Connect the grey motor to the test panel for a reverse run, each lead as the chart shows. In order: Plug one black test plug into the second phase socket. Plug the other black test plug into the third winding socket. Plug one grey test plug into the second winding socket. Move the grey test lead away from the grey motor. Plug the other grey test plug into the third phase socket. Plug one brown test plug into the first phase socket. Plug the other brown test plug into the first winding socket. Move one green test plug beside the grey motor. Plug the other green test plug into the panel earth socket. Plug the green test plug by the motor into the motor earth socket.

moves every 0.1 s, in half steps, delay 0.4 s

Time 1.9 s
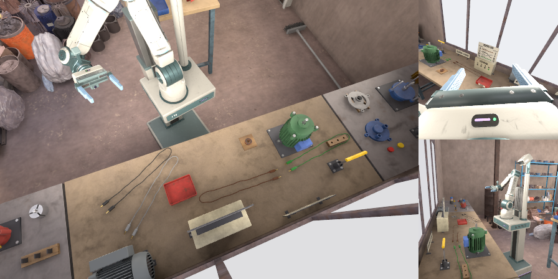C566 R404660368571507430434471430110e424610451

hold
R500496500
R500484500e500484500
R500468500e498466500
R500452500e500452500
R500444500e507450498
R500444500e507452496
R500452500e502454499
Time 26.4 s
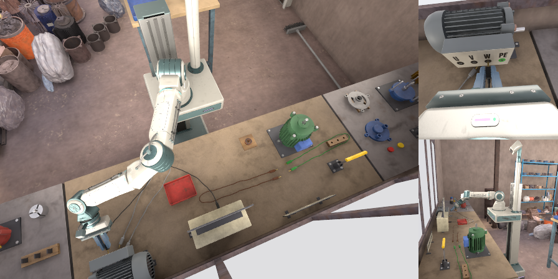C566 R394740232527564428407500464012e454675311

R512500472498500500500
hold
hold
R508500482
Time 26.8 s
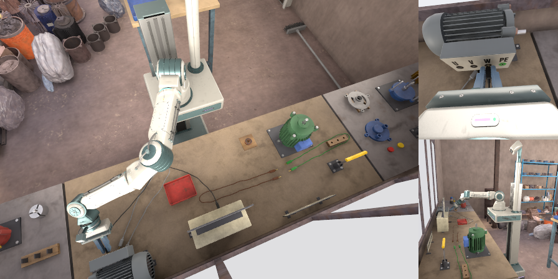C566 R395740229527565429407500464012e453675311

hold
hold
R508500486
R506500490
R504500496e506508500
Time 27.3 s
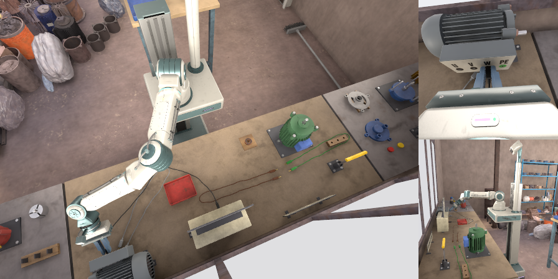C566 R396740228527566430407501464012e453675311

R502500500e504508500
R502500500
R500500500
R502500500
hold
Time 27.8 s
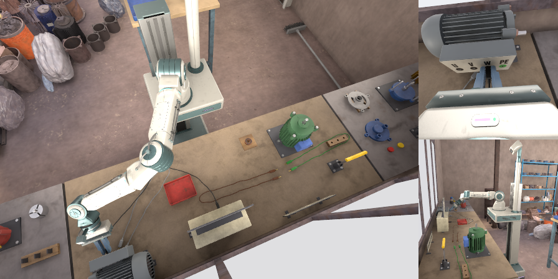C566 R396740228527565429407500464012e454675311

hold
R502500500500498500516
hold
R500500502500500500500
hold
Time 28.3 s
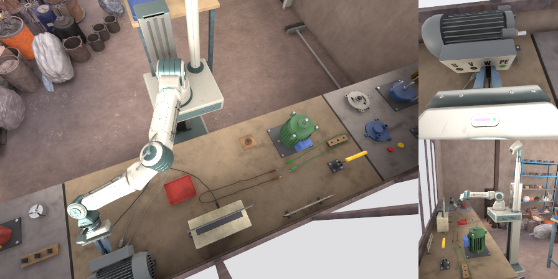C566 R396740228527565429407500464012e454675311

R498494504500502500500
R494486510500506500500
R492478518500514500500
R494474526500524500500
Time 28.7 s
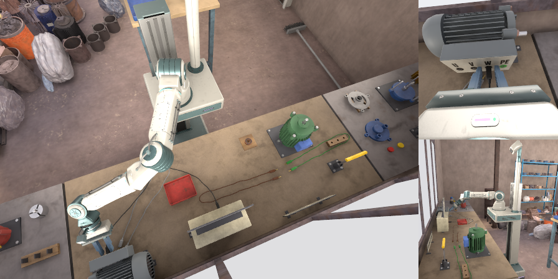C566 R396740228528565429407500464028e454675311

R502482530500532500500
R510496530498538500500e578484503
R520510530498542500500
R527518536498542502500
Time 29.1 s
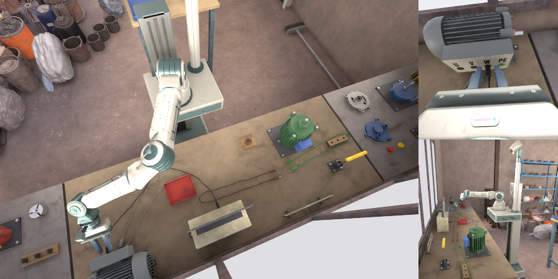C566 R394738230524564427405500468028e456673311

R533520542500542500500e596492517
R537524551500542500500
R537528549500542500500
R533532547498540502500
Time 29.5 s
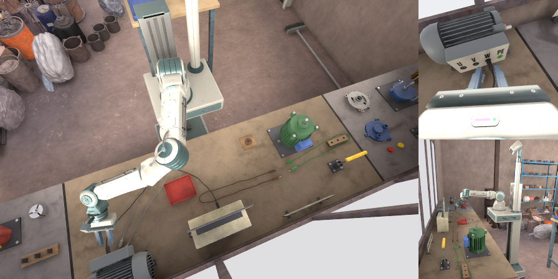C566 R396736236506564423400500493028e471669311

R521534534500534502500
R510530518500524500500
R502518504500514500500
hold
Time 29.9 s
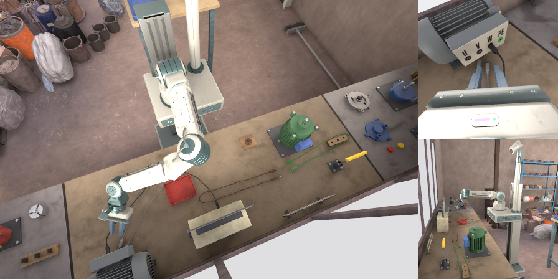C566 R403741245483563424402500522028e490667316

hold
R500500500
hold
hold
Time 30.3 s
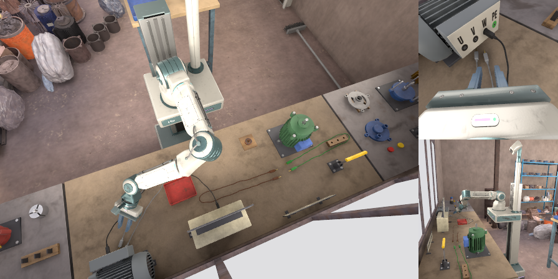C566 R406747250470563428408500539028e498669319

R498498494500496500500e496508498
R496496488500492500500
R490492472498482500500
R487490456498474500500
R483488446498468500500
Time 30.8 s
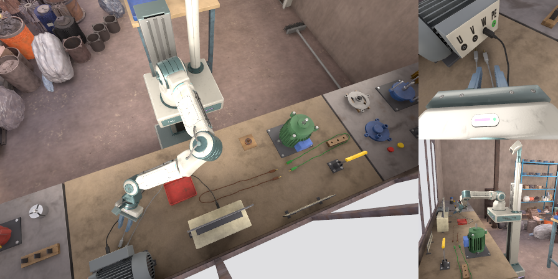C566 R407747250469563428408500539028e498669319

R483490444498464500500
R487498452498466500500e436522481
R491508462498470500500
R496514476498478500500
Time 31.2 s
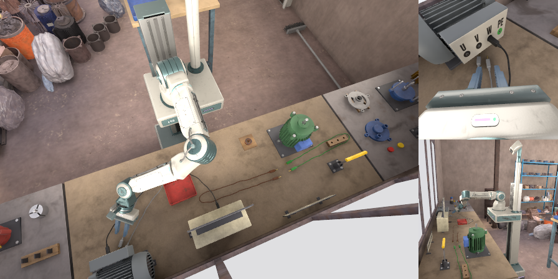C566 R404745243479562424404500527028e493670317

R500512486498486500500
R502508494
hold
hold
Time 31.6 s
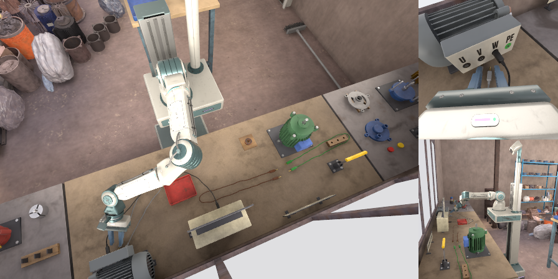C566 R402746234496561421400500505028e480674313

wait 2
R498500502
hold
R498504502500500500494
R500510500
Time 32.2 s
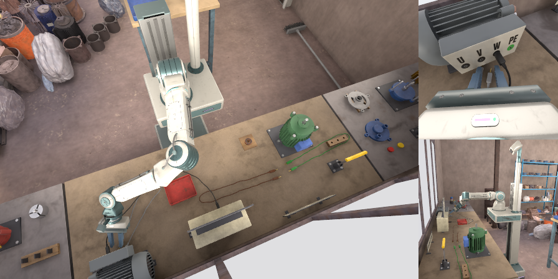C566 R402747233499561421400500501028e477676312

R500520500
R500530500e500524502
R500532502
R500530502
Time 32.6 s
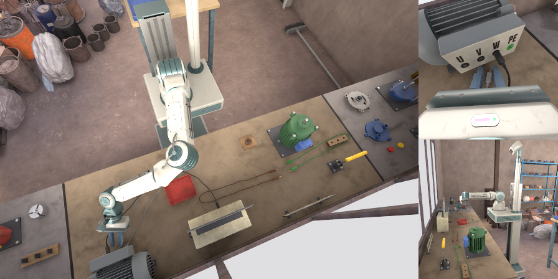C566 R402748233499561421400500501022e476676312

R500522500
R500514500
R500508500
hold
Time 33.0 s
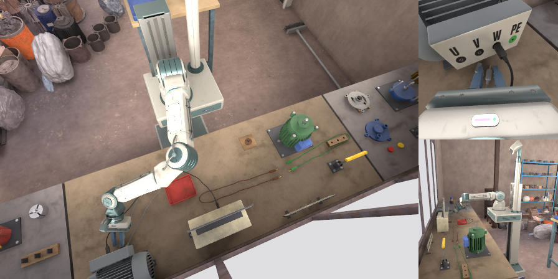C566 R402753233500561421400500501022e476680312

hold
hold
R500498500500500500478
hold
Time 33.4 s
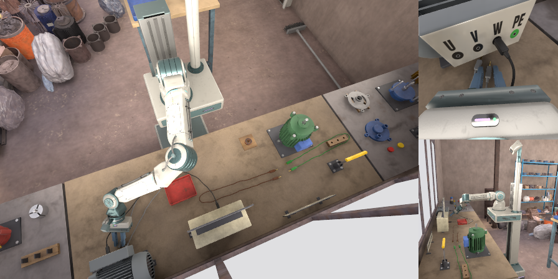C566 R402756233499561421400500501022e475681312

hold
hold
hold
hold
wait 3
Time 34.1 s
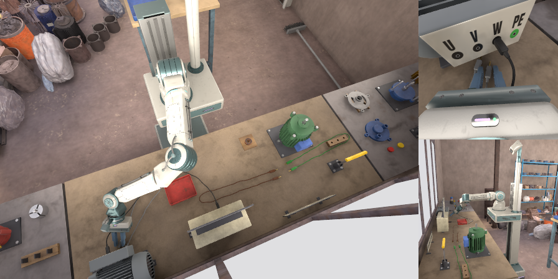C566 R402756233499561421400500501019e475681312

R500490502
R500478504500496500500
R498456510500490500500e498480498
R496440518500484500500e494470498
R494434526500474500500e480470496
R492440530500468500500e462474493
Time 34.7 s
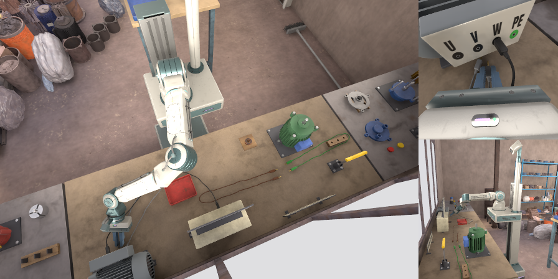C566 R402755234500561421400500500012e475681312

R492458526500466498500e454484493
R496470514500468498500e454490495
R502492502500476500500e466506497
R506504492500482500500
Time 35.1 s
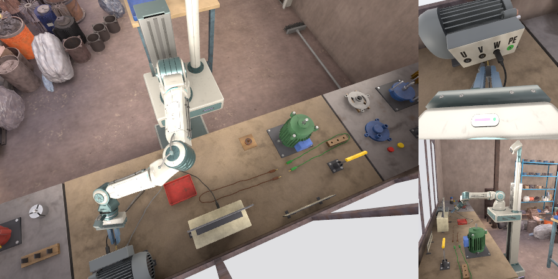C566 R401743238510561421401499487012e474675312

R508510488500490500500
R506508490
R504504494500498500500
hold
